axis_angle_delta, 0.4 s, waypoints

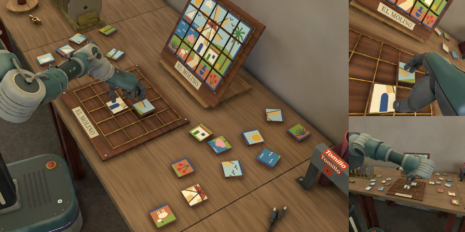R 444 -254 892, 0 1 -100, 99 -14 0, 72, tips 15 3 125, 24 90 126, 7 90 125, -10 40 63, -22 40 57. Base. Camera 203 -1277 1848, 27 65 -71, 93 -37 1

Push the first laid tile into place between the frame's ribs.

position: 3.5 -2.7 -0.6; rotation: 0.00 0.00 -1.00 17.3; thumb: 0.0 0.0 0.0; index: 0.0 0.0 0.0; middle: 0.0 0.1 0.0; ring: 0.0 0.0 0.3; little: 0.1 0.0 0.2
